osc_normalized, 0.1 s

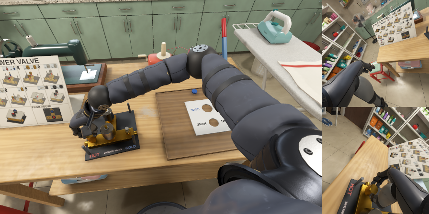R 509 58 78, -1 0 -100, 53 85 -1, 21, tips 13 28 124, 24 64 125, 5 63 125, -10 42 56, -22 41 52. L 291 465 314, 0 0 -100, -98 -18 0, 96, tips 15 12 123, 21 -106 124, 4 -106 125, -13 -107 122, -28 -104 102. Base. Head -30 50. Camera 117 -39 593, 56 -32 -77, -50 -87 0

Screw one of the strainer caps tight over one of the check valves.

[0.002, 0.001, -0.003, -0.001, -0.004, -0.269, 0.88, 0.000, 0.000, 0.000, 0.000, 0.000, 0.000, 0.000, 0.000, 0.000, 0.000, 0.000, 0.000, 0.000, 0.000, 0.000, 0.000, 0.000, 0.000, 0.000, 0.000, 0.000, -1.00, 0.000, 0.000, 0.000, 0.000, 0.000, 0.000, 0.000, 0.000, 0.000, 0.000, 0.000, 0.000, 0.000, 0.000, 0.000, 0.000, 0.000, 0.000, 0.000, 0.000]
